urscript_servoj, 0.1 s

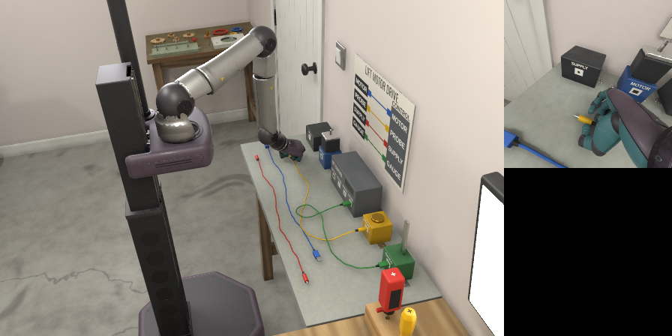R joints -26 74 0 105 -4 -43 38, 479 259 5, -1 43 -90, 100 2 0, 11, tips 17 28 106, 17 65 108, 6 43 74, -10 40 66, -21 39 60. Torso joints 826. Base. Camera 83 -1287 1044, 12 82 -56, 98 -19 -7
servoj([-0.4599, 1.2958, 0.0047, 1.8278, -0.0734, -0.7459, 0.6646])
rq_move(226)
set_thumb([0.017, 0.028, 0.106])
set_index([0.017, 0.065, 0.108])
set_middle([0.006, 0.043, 0.074])
set_ring([-0.010, 0.040, 0.066])
set_little([-0.021, 0.039, 0.060])
set_torso([0.826])
set_base([0.000, 0.000, 0.0000])

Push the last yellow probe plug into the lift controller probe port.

servoj([-0.4560, 1.3185, 0.0061, 1.8103, -0.0811, -0.7515, 0.6640])
set_index([0.017, 0.065, 0.107])
set_middle([0.006, 0.044, 0.074])
set_ring([-0.010, 0.040, 0.065])
